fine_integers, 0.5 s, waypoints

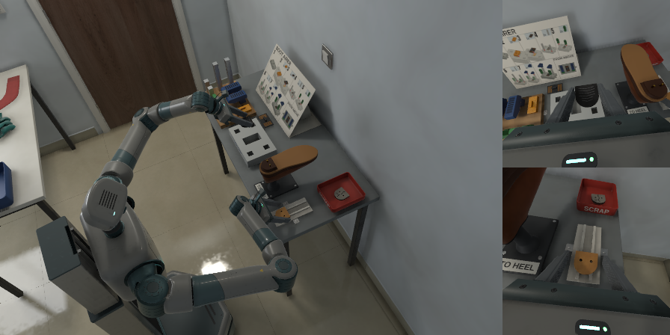R 673 -41 36, 69 -7 -72, -11 -99 0, 82. L 734 333 270, 68 -13 -72, -18 -98 0, 57. Base. Camera 228 -854 1586, 23 57 -79, 86 -50 -10
67280,-4120,3554,28708,-1571,11653,8210,73361,33313,27028,28417,-2538,11369,5696,0,0,0

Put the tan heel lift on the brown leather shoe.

67267,-4151,3529,28650,-1559,11756,2732,73357,33296,27041,28415,-2535,11369,4698,26,19,-1
